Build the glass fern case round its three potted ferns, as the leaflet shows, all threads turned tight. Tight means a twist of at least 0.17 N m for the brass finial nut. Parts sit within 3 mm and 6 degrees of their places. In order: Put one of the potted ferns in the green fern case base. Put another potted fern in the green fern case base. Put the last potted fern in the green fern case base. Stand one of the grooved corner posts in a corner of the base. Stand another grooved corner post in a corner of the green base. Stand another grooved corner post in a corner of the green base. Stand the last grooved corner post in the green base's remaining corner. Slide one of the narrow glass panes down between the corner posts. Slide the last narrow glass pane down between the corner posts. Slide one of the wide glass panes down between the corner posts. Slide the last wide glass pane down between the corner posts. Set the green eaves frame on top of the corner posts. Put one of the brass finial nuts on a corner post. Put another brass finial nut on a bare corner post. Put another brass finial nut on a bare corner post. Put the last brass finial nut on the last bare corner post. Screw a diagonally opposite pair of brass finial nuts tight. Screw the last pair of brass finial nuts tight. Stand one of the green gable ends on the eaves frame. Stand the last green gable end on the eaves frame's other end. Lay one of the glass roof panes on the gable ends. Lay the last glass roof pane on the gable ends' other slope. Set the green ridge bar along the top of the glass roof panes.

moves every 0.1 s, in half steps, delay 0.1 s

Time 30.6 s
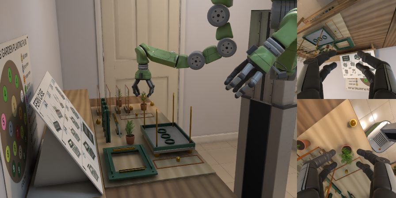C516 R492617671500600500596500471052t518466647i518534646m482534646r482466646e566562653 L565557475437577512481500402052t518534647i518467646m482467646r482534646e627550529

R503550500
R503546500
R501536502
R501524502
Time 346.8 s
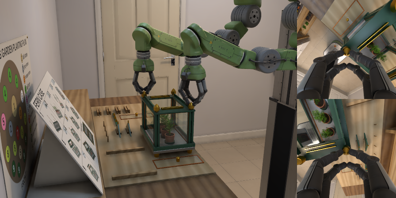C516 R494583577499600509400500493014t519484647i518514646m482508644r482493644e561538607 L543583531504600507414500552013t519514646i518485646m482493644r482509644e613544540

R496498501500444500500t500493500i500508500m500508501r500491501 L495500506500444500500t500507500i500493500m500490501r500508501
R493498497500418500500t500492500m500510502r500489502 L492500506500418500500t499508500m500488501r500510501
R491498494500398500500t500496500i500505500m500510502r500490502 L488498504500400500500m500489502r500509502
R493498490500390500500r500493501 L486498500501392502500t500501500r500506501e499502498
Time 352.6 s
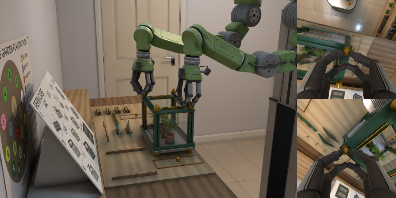C516 R492583569495600493582500443009t519487646i518513647m482507643r482496643e563533609 L536584526491600498531501405009t518513646i518487646m482495643r482505643e614548540

R501502504500534500500 L507504520500610500500t501479489i500531482m500523486r500478487e499496498
Re492548496 L510504517500610500500t501478488i500532481r500477486e499492498
R506500501 L512504516498610501500e499494498
L515504514498608501500e497494500
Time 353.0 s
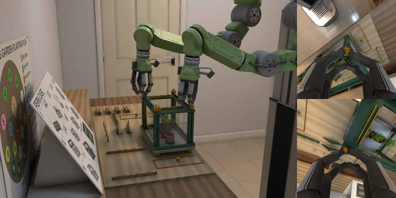C516 R491583570493600495562500422009t519487646i518513647m482507643r482496643e563533609 L537584530492600506443500418009t518513645i518487646m482495643r482505643e614547540

L517504510500608500500t500478488i500533480m500524485r500476485e497496500
L517504507500604500500e496496498
L516502506500588500500
R506502501500500500500 L512502504501566502500
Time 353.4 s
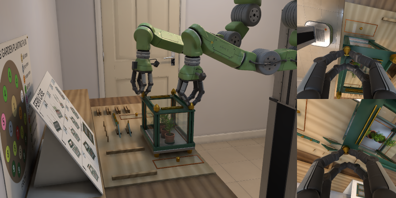C516 R491583570493600495562500422009t519487646i518513647m482507643r482496643e563533609 L540584532498600509404500473009t518512645i518487646m482495643r482505643e614546540

L508502501501536502500
hold
hold
R506496501t500510496i500486494m500492496r500508496 L504496502t500485493i500524489m500517491r500483491
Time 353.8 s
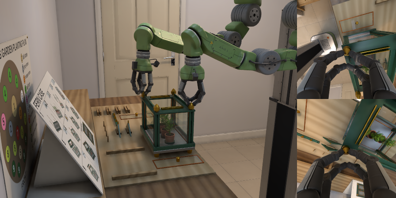C516 R491583570493600495562500422009t519487646i518513647m482507643r482496643e563533609 L541584532500600509400500503009t518512645i518487646m482495643r482505643e613546540

R506492501500498500500t500502499i500497499m500498499r500502499 L504494502501498502500t500496499i500506498m500504498r500496498
R507492500498492501500t500499500i500501500m500501500r500499500 L503494500501494502500t500501500i500499500m500499500r500501500
R507494500498486501500t500499500i500502500m500501500r500499500 L501496502503486500500t500502500i500498500m500499500r500501500
R509496499497470502500t500498500i500503500m500502500r500498500 L500496500506468501500t500502500i500498500m500499500r500501500
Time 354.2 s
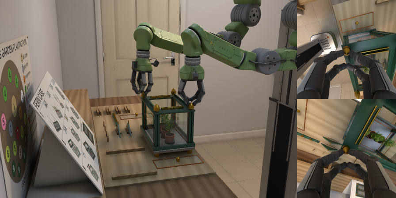C516 R491583570493600494565500424011t519485647i518513646m482508644r482494644e563534609 L541583532500600510400500499012t518514646i518486646m482493644r482507643e614545540

R509498499496450505500t500498500i500504500m500502500r500498500 L497496500510452503500t500502500i500497500m500498500r500502500
R510498497493432505500t500494500i500507500m500508501r500490501 L496498498512446504500t500507500i500493500m500490501r500510501
R513498498492420503500t500492500i500508500m500511502r500486502 L495498496512442504500t500509500i500492500m500487502r500513502
R513496501491414504500t500494500m500511502r500487502 L495496496512442506500t500506500m500488502r500512502
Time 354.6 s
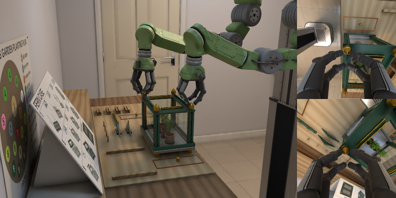C516 R493582569494599487590500457022t519480647i518518647m482513644r482488644e565534611 L540583532494598516407500464022t518520646i518481646m482487644r482513644e616545538

R512498504490412503500 L497496495510442507500m500492502r500508502
R513496505490414500500m500504501r500495501 L499498496511440509500
R512496506490414500500 L499500496511440509500t500500501
R513498508490412497500e471468501 L500506497506462505500
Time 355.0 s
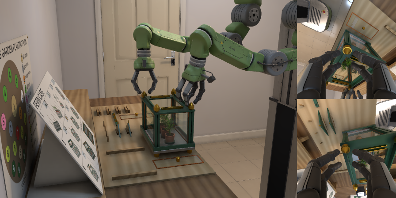C516 R495582569505598480598500521031t519476647i518523647m482522646r482478646e562530614 L538582530480596519432500427031t518524646i518477646m482478647r482522646e622548539

R511498509491414494500m500501500 L501512502m500499500r500501500
R507498507491422494500 L501512502
R505500507492434496500 L500508500
R505506507496462498500 L503504500
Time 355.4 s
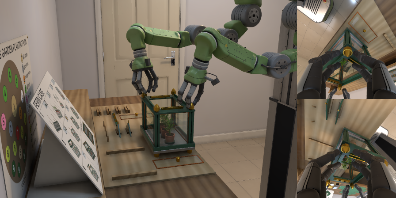C516 R497582570519596480573500569031t519476647i518523647m482523646r482477646e557523613 L538584530477596518440500420031t518524647i518477646m482477647r482523646e623549539

R505508504500488500500
R507510503
R504506502e499548498 Le493518497
hold
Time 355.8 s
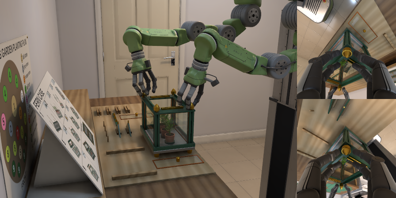C516 R498584570524596483560500580031t519476647i518523647m482523646r482477646e554523612 L538585530477596518440500420031t518524647i518477646m482477647r482523646e623550539

hold
hold
hold
hold
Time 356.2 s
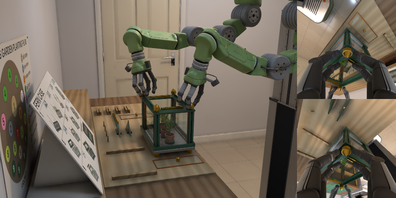C516 R497585570523596483560500580031t519476647i518523647m482523646r482477646e554526612 L538585530477596518440500420031t518524647i518477646m482477647r482523646e623551539

hold
hold
hold
R505502504 L501502502
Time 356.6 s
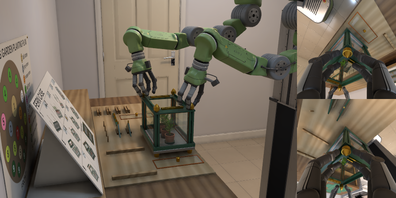C516 R498584570523596483560500580031t519476647i518523647m482523646r482477646e554526612 L538585530477596518440500420031t518524647i518477646m482477647r482523646e623551539

R505504504
R504502502
hold
hold
Rt500502500i500499500m500499500r500501500 Lt500498500i500501500m500501500r500499500
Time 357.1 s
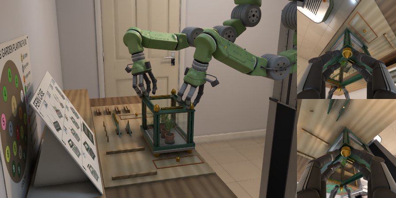C516 R498585570524596483560500580031t519476647i518523647m482523646r482477646e554526612 L538585530477596518440500420031t518524647i518477646m482477647r482523646e623551539

Rt500508500i500493500m500494500r500506500 Lt500493500i500506500m500507500r500494500
Rt500512500i500489500m500489500r500511500 Lt500489500i500511500m500511500r500489500
Rt500507498i500491498m500491498r500509498 Lt500493498i500509498m500509498r500491498
Rt500515492i500479490m500479490r500521490 Lt500485493i500520491m500520491r500480491
Rt500525485i500464478m500468480r500532480 Lt500475485i500534479m500531480r500469480
